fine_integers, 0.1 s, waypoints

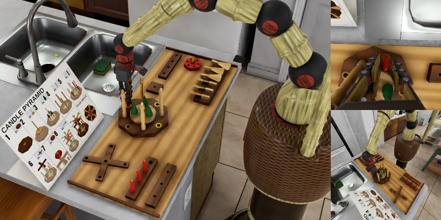R 719 -8 86, 0 0 -100, 1 -100 0, 25. Base. Camera 94 1247 1385, 24 -67 -70, -94 -34 0
71900,-807,8554,31415,103,31,2499,0,0,0

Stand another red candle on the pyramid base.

71900,-807,10054,31478,127,-9,2502,9,-47,0
